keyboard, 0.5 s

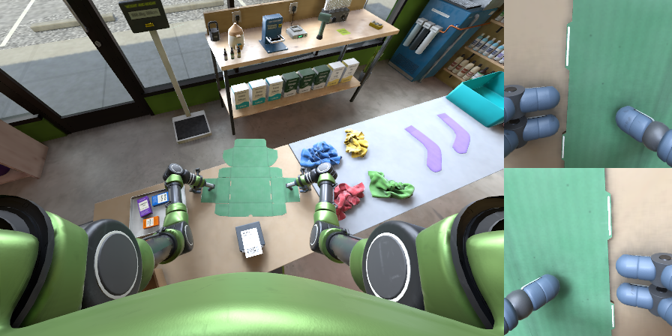R 254 932 385, -14 99 0, 99 14 1, 40, tips 0 -29 130, 12 28 130, -12 28 130. L -271 931 380, 13 99 0, 99 -13 1, 40, tips 0 29 130, 12 -28 131, -12 -28 131. Base. Head 0 60. Camera 1735, 0 87 50, 100 0 0

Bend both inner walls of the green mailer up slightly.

R> a8 r8 k1 j2 x1 L> d8 r7 l3
